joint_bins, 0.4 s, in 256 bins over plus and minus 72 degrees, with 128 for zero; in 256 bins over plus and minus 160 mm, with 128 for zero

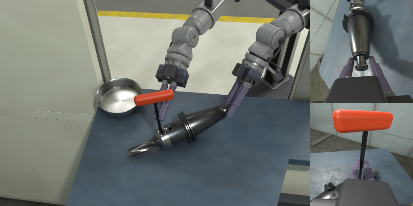R joints -20 104 149 29 -26 -30, 851 169 139, 78 50 -38, 53 -85 -2, 7. L joints 4 13 20 -8 -43 -35, 655 232 69, 72 14 -68, -34 -77 -53, 35. Torso joints 691. Camera 1184 698 930, -34 -55 -76, -81 58 -6

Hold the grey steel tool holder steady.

134 136 135 161 108 86 1 128 128 128 128 128 128 2 128
